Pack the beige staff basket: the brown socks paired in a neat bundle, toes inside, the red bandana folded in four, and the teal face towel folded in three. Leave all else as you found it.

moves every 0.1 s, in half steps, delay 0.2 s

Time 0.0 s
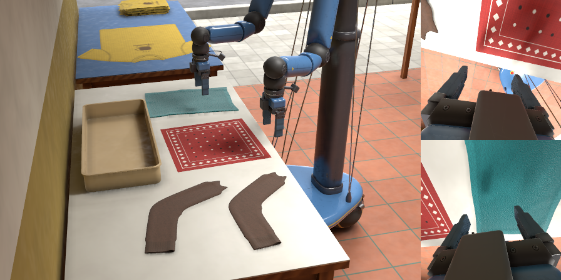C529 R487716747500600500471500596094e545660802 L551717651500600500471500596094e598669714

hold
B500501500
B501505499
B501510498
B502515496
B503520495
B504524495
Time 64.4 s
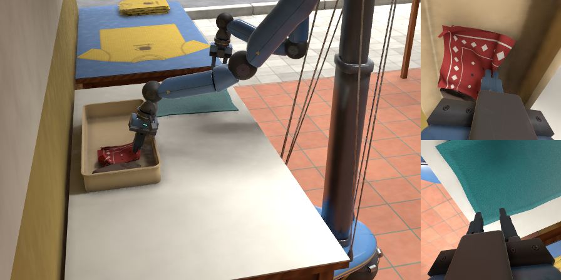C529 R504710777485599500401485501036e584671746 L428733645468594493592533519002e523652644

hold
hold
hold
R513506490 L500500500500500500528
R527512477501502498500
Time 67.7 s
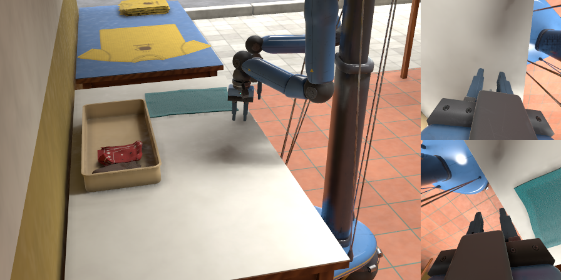C529 R541726745500600500401500515036e621661751 L525723688496600500599504489030e585670634

L522508514
hold
hold
hold
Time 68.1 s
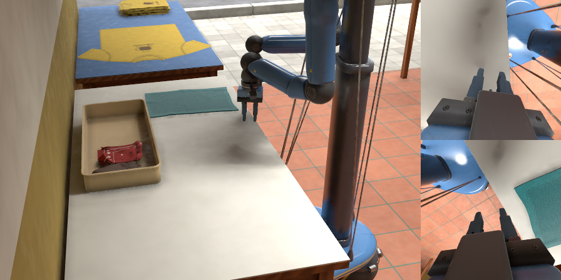C529 R541726745500600500401500515036e621661751 L534726692500600500599500485030e586670631

B500499500
B501495503
B502487507
B503478513
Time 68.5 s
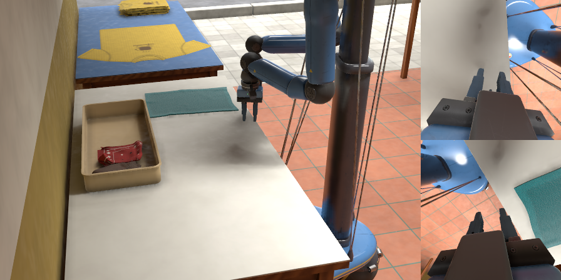C529 R541726745500600500401500515036e621661751 L533726692500600500599500485030e586670632

B504469518
B505462522
B506456525
B507451529
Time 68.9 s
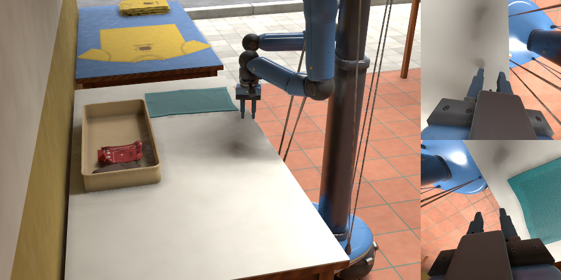C529 R538726753500600501401500511036e617660761 L532726700500600501599500490030e587670640

B508447531
L500500500 B508445533
B508444533
B508445533
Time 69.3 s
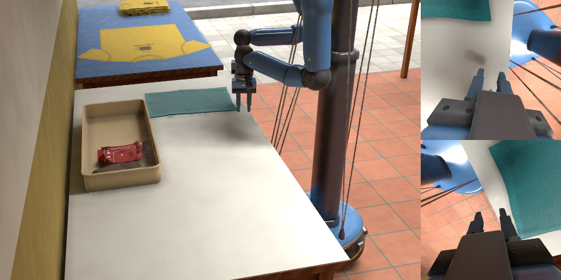C529 R529726770500600500400500502036e608660784 L528726716500600500600500499030e588670661

B508447531
B507451529
B506456526
B505462523
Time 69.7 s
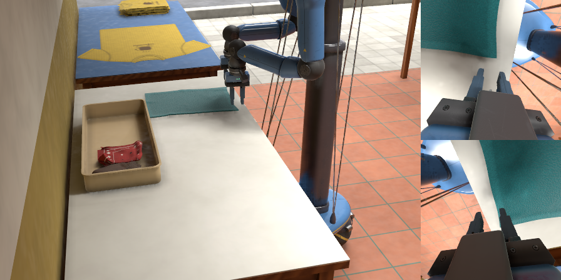C529 R518726787500600500400500492036e595661809 L523726734500600500600500509030e588670684

B505469519
B503477513
B502486508
hold
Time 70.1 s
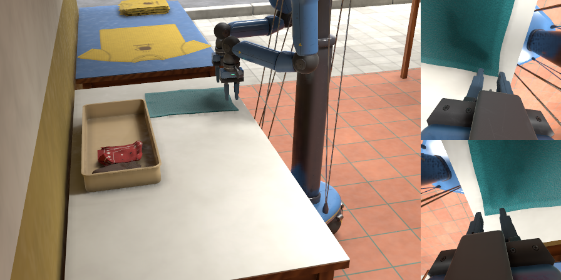C529 R509726798500600500401500485036e584661826 L518726745500600500599500515030e586670701

hold
hold
hold
hold
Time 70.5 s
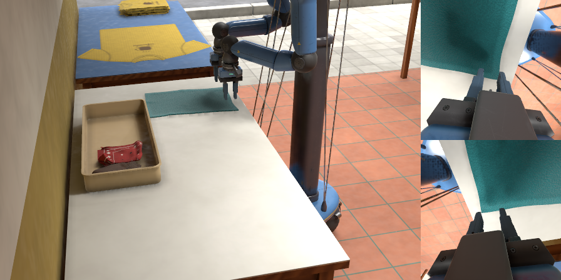C529 R508726799500600500401500484036e582661829 L517726746500600500599500516030e585670704

hold
hold
hold
hold
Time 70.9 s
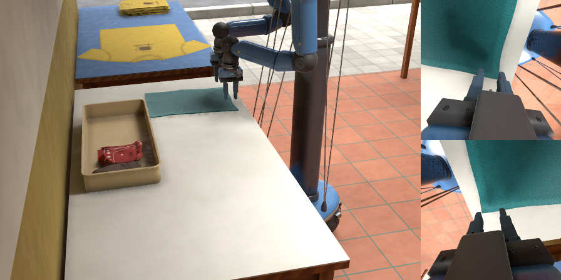C529 R508726799500600500401500484036e582661829 L517726746500600500599500516030e585670704

hold
R505514494500502500500 L505514494500502500505
R508530491500504500500 L511530491500504500500
R508538491500504500500 L511538491500504500500
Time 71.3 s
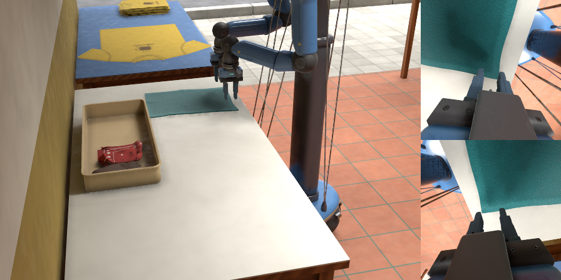C529 R508726798500600500401500485036e582661829 L517726746500600500599500516030e585670704

R508540491 L509540492500504500500
R505532494 L507534495
R501522498 L503522497
R500512500500502500497 L500510500
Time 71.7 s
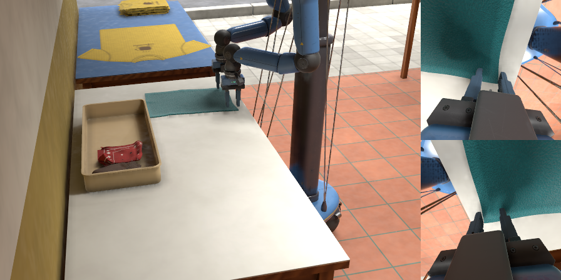C529 R510735796500600500401500487036e580661832 L519735744500600500599500513035e587670703

hold
hold
R500504500498500499496
hold
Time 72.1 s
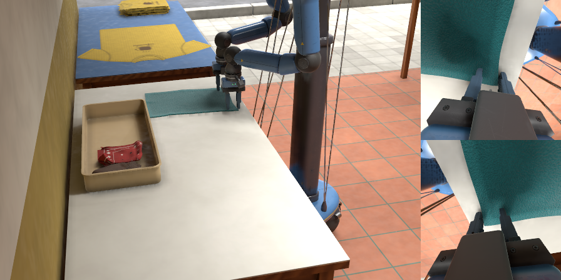C529 R510736796499600500401499488033e580661832 L519736744500600500599500513035e588670703

R502504501501500498503
hold
hold
hold
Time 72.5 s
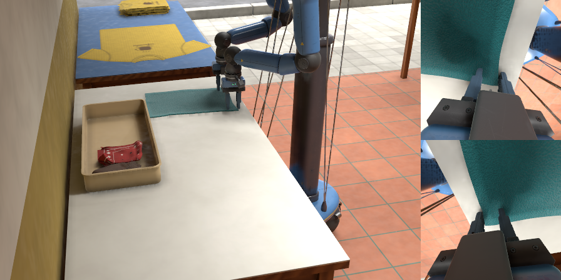C529 R510736796499600500401499488033e580661832 L519736744500600500599500513035e588670703

R500504500498498499490 L500504500500500500490
R500504500498498499490 L500504500500500500490
R500504500500500500490 L500504500501500498490
hold
hold
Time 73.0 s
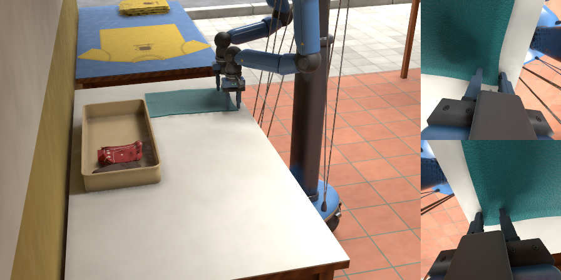C529 R510736796500600500401500487035e580661831 L519736744499600500599501513035e588670703

R502504501500500497490 L501504498498500499490
R502504501500500497490 L501504498498500499490
R502504501501500498490 L503504500498500499492
L503504500501500498492
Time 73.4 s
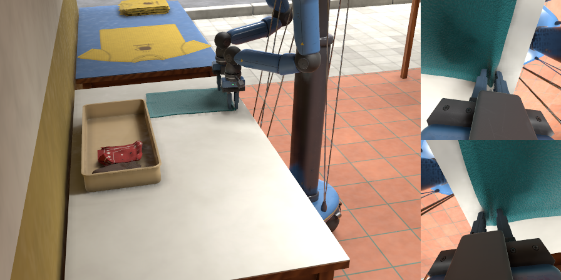C529 R510736796500600500401499487025e580661832 L519736744499600500599501513016e588670703

R502504501500500500490
R502504501500500500492
R502504501498500499492
R502504501500500497492
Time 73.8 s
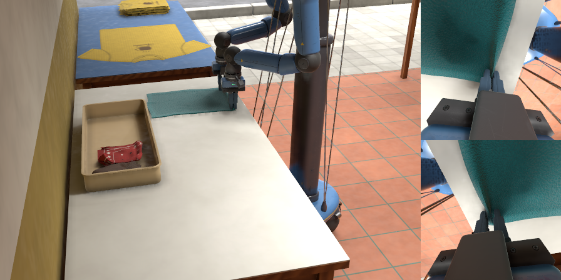C529 R510736796499600500401499487015e580661832 L519736744500600501599500513006e588670703

R502504501501500498494
R502504501
hold
hold
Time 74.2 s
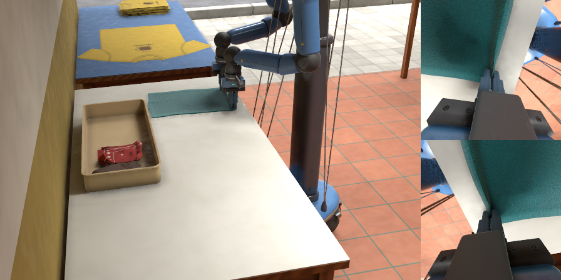C529 R510736796500600500401500487006e580661831 L519736744500600501599500513006e588670703

hold
hold
R502504501500500500490
hold
hold
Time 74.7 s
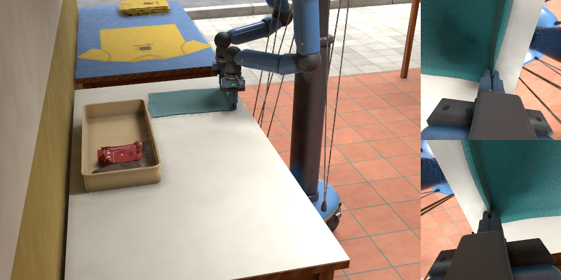C529 R510736796499600500401499487004e580661832 L519736744500600501599500513006e588670703

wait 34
R494488500 L494488498
R484468500 L484468497
R469448496 L469446496
R456436493 L456436493
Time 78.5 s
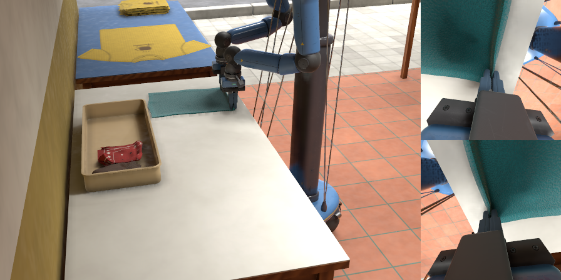C529 R510735796499600500401499487004e580661832 L519735743500600501599500513006e588670703

R441438491500500497500 L440438493
R430450492501500496500 L430450492498500496500
R420472491502500489500 L421474490499500489500
R419498490503500481500 L419498490502500483500
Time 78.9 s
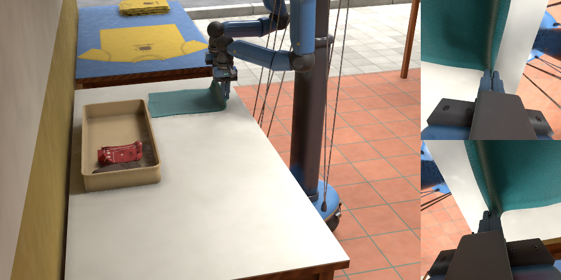C529 R500723795500600500401500487004e574664826 L509723742500600501599500513006e581671707

R421522490504500474500 L421520490503500476500
R427538492504500471500 L429538490504500469500
R437544493502500473500 L436544491504500469500
R446544492503500476500 L443542492504500471500
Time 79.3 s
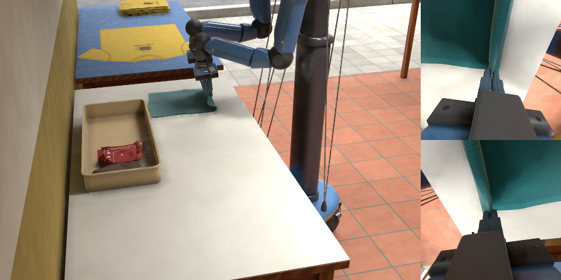C529 R483721793513599502402513487004e551670815 L492721740513599502598487513006e560670715

R457534494503500481500 L457536494503500476495
R470524498502500486500 L471526496502500483500
R486512498502500491500 L486514498501500493500
hold
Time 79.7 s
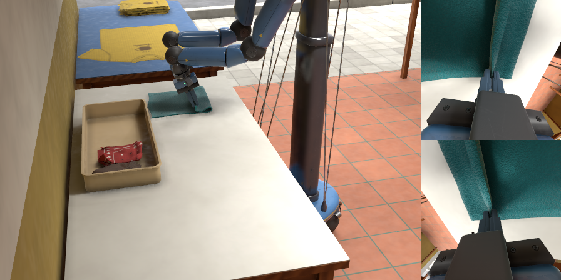C529 R470730791531595504406531488004e529670809 L479730738535593505593465512006e536661719

R503500500500500500500 L503500500500500500500
hold
hold
L500500500
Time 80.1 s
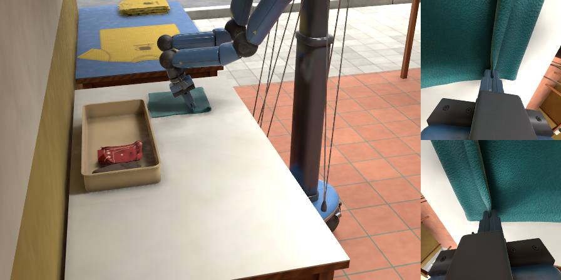C529 R468732791535594504407535488004e525669808 L477732738538592505591461512004e531659719

hold
hold
R502498501
R502498501500500500531 L503500500500500500531
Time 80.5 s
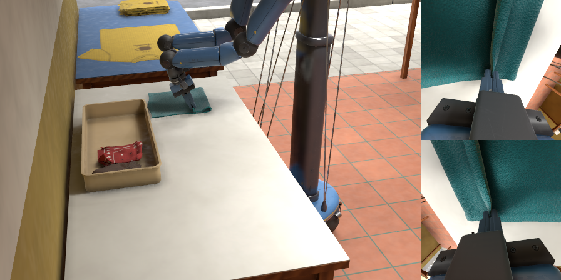C529 R468732791535594504407535488004e525669808 L477732738538592505591461512004e531659719

hold
R500500500 L500500500
hold
hold
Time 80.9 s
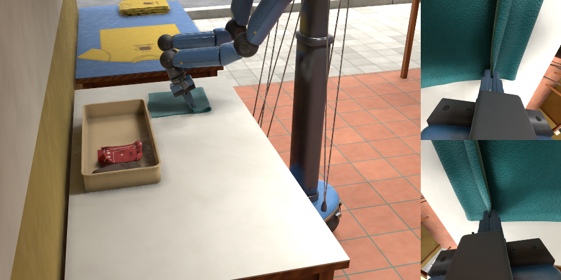C529 R468732791534594504407535488004e525669808 L478732738538592505592462512004e531659719

hold
hold
hold
hold
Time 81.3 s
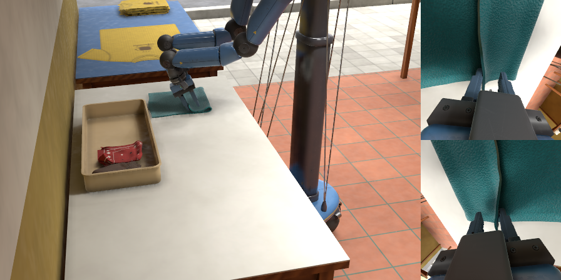C529 R468732791535594504407535488035e525669808 L477732738538592505591461512035e531659719

hold
R498500499 L498498499
R487496499 L486494498
R473488498499500502500 L471488496499500502500
R454476494499500507500 L453476493499500510500
R441466491498500514500 L440464493497500521500
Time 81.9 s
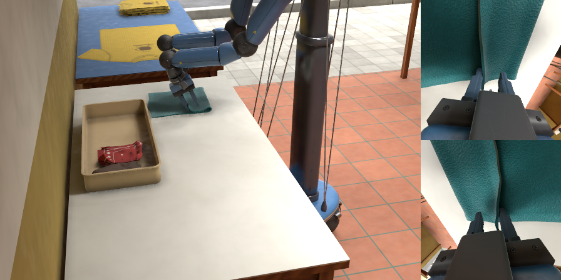C529 R467732791535594504407535488035e524669808 L476732738538592505591461512035e530658719

R434454490497500524500 L434452493495500530500
R434446490498500533500 L434448493495500536500
R430444489498500530500 L427446492496500531500
R424446489497500521500 L420448491497500521500
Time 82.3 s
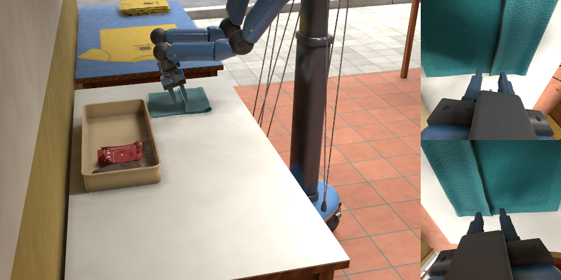C529 R455725789524597503404524487035e519667807 L464724737525597503596475513035e527657719

R424452492498500517500 L417452491498500517500
R430460492498500514500 L422458492498500514500
R448468492499500510500 L439466494498500511500
R466476494499500507500 L461476495499500507500
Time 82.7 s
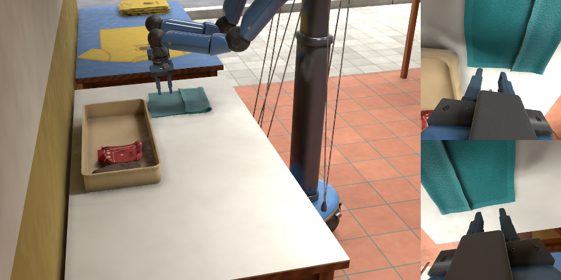C529 R439713787506600501401506487035e512665805 L447713735506600501599494513035e522653720

R484486497 L483486498
L496494499
hold
hold
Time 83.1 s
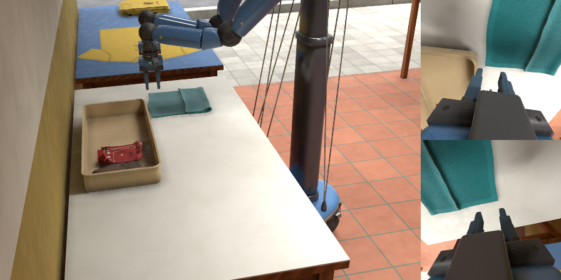C529 R430707786500600500401500487035e507663804 L437707734500600500599500513035e516648720

hold
R500508500e502510501 L500508500e502510501
R500522500e502524501 L502522501e502526501
R503538500e502538501 L502538501e502538501
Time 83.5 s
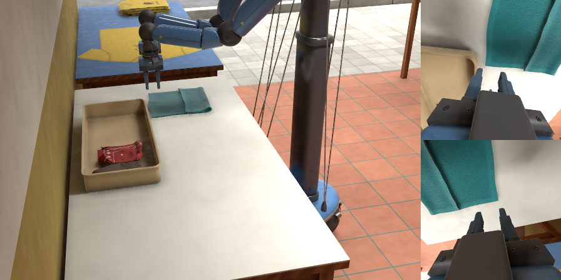C529 R430707786500600500401500487035e507663804 L437707734500600500599500513035e516648720

R500548500e503542500 L500548500e502542501
R500550500e503542500 L500550500e500542500
R500544500e502542501 L500544500e502542501
R500542500e502542501 L500542500e502542501
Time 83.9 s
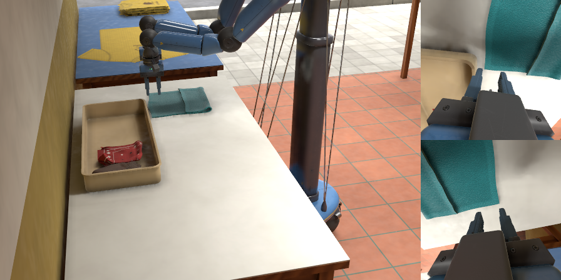C529 R430715786500600500401500487035e507670804 L437715734500600500599500513035e516655720

R500536500e500542500 L500536500e502542501
R500522500e500536500 L500520500e502536501
hold
R500498500
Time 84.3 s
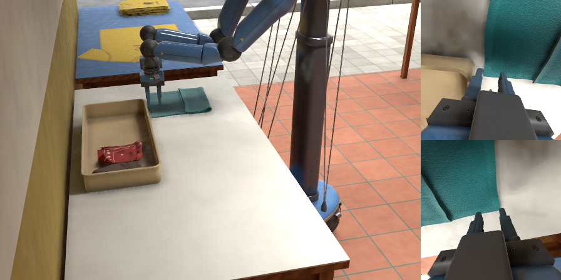C529 R430725786500600500401500487035e507679804 L437725734500600500599500513035e516664720

hold
hold
hold
R498516496499496502500 L502516494499496502500
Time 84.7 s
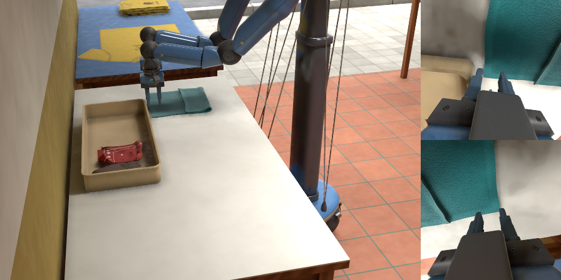C529 R430726786500600500401500487035e507682804 L437726734500600500599500513035e516666720

R495532493499494502500 L505532488499494502500
R492540493500494500500 L505542488500494500500
R492540493500494500500 L502540491500494500500
R495534496 L502534494
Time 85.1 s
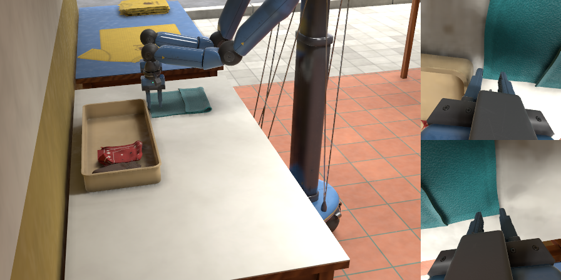C529 R430729785500600500401500485035e507682804 L438729733500600500599500515035e517667720

R498522499 L500522497
R500510500 L500510500
hold
hold
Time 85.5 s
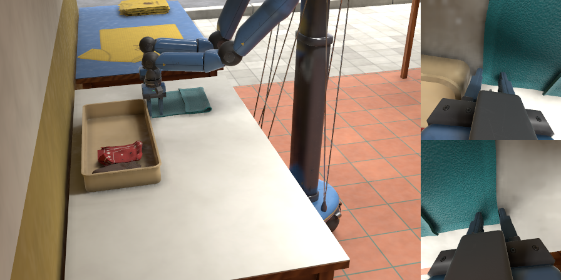C529 R429736784500600500402500482035e506681804 L438736731500600500598500518035e516667719

hold
R502506501500500500490 L500506500500498500490
R502506501500500500490 L500506500500498500490
R500506500500500500490 L500506500500500500490
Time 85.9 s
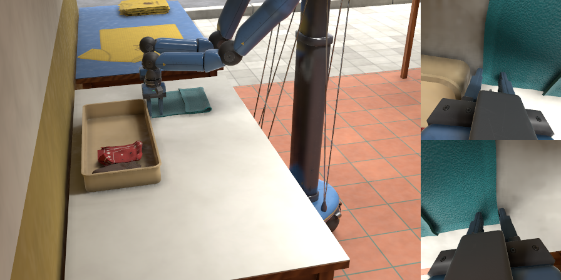C529 R429736784500600500402500482035e506681804 L438736731500600500598500518035e516667719

hold
R500506500500500500490 L500506500500500500490
R500506500500500500490 L500506500500500500490
R500506500500500500490 L500506500500500500490
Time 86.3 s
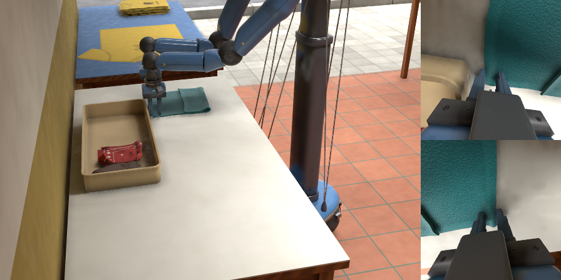C529 R429736784500600500402500482025e506681804 L438736731499600500598501518025e516667719

R499506502499500502492
R497506500499500502495 L501506498498500499490
L501506498498500499492
L501508498500500500492
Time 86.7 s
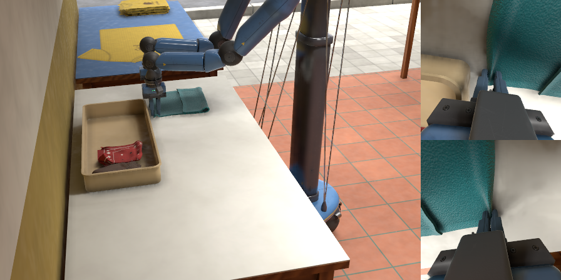C529 R429736784500600500402500482007e506681804 L438736731499600500598501518016e516667719

L501508498500500500492
hold
R499506502500500500490
L502506501500500497500
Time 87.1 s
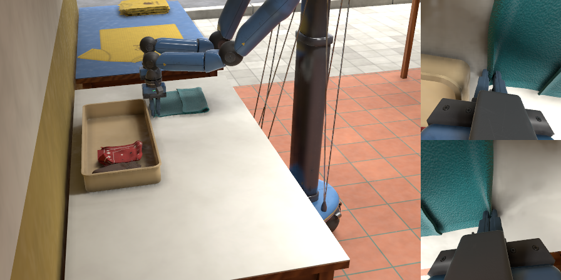C529 R429736784500600499402500482005e506681804 L438736731499600500598501518007e517667719

hold
hold
hold
hold
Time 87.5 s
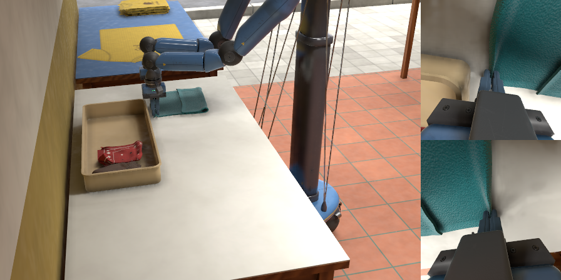C529 R429736784500600499402500482004e506681804 L438736731499600500598501519007e516667719

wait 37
R506488502 L510490501
R516468503502500501500 L519470503500500500500
R529448507500500506500 L529446507499500504500
R543432509499500510500 L542432507498500509495
R557430510497500516500 L556432509497500516500
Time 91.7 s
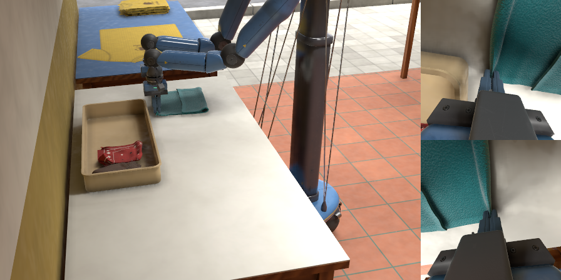C529 R431732785499600500402499482004e508682804 L440732732499600500598501519006e519669719

R565440511496500520500 L565440511496500523500
R570454514495500527500 L573454514495500527500
R575470515495500530500 L576468513493500529500
R579492516494500532500 L580492515492500530500
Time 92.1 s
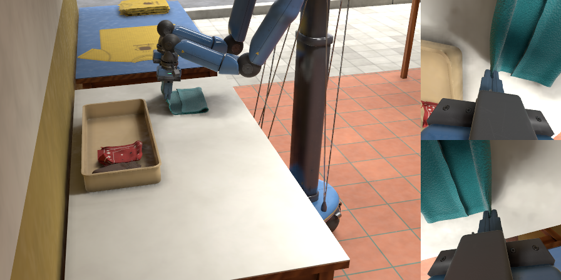C529 R443718787485599497403485482004e522687807 L452718734484599497597516519004e534679719

R580512515494500532500 L580514515494500532500
R577530515495500530500 L577532515495500527500
R572542512496500526500 L572542512496500526500
R565548511496500523500 L566548510494502524500
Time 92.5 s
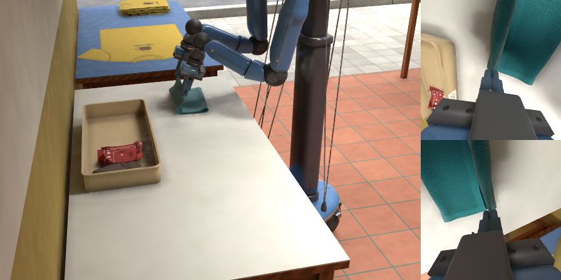C529 R461717790463593493409462483004e551689815 L470718737463593493591538517004e559688716

R559548512494500522500 L560546510497502521500
R547536510497500519500 L546536508498500517500
R534524506498500514500 L532526506498500511500
R516514503 L517514505498500506500
